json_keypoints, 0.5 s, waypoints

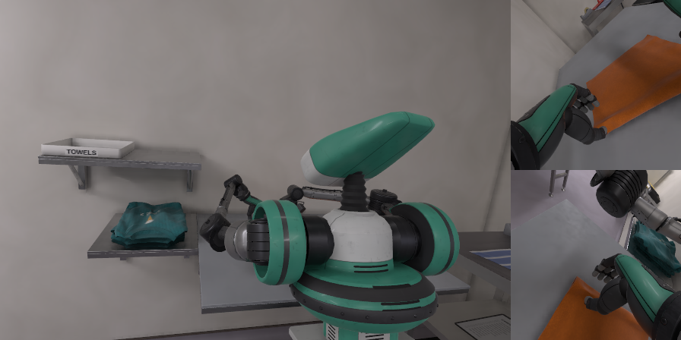R 414 99 886, -1 -11 -99, -1 99 -11, 44, tips 15 17 124, 21 76 126, 4 76 126, -13 77 122, -28 79 109. L 631 91 887, 0 -12 -99, 0 99 -12, 44, tips 15 -18 124, 21 -76 125, 4 -76 125, -13 -77 122, -27 -79 109. Base. Camera -509 410 1354, 95 -24 -19, -22 -97 9
{"right": {"points": [415.6, 112.5, 1005.4, 414.6, 67.2, 889.8, 414.3, 130.6, 882.6], "thumb": [15.2, 17.3, 124.2], "index": [21.2, 76.0, 125.6], "middle": [4.1, 76.1, 125.6], "ring": [-12.6, 76.6, 121.5], "little": [-27.8, 78.5, 109.5]}, "left": {"points": [630.3, 105.5, 1006.3, 631.0, 123.0, 883.4, 630.7, 59.9, 890.8], "thumb": [14.8, -17.6, 124.3], "index": [21.0, -75.9, 125.3], "middle": [3.8, -76.3, 125.4], "ring": [-12.8, -76.5, 121.5], "little": [-27.1, -78.7, 109.2]}, "base": [0.0, 0.0, 0.000]}

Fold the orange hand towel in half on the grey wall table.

{"right": {"points": [416.3, 106.7, 957.3, 414.7, 61.3, 841.8, 414.9, 124.9, 834.5], "thumb": [15.5, 17.7, 124.2], "index": [21.2, 76.1, 125.6], "middle": [4.1, 76.2, 125.6], "ring": [-12.6, 76.8, 121.6], "little": [-27.7, 78.5, 109.4]}, "left": {"points": [630.0, 101.1, 958.5, 630.5, 118.5, 835.7, 630.3, 55.7, 843.0], "thumb": [14.9, -17.3, 124.3], "middle": [3.9, -76.0, 125.4], "ring": [-12.7, -75.9, 121.5], "little": [-27.2, -78.2, 109.2]}, "base": [0.1, 0.0, 0.000]}
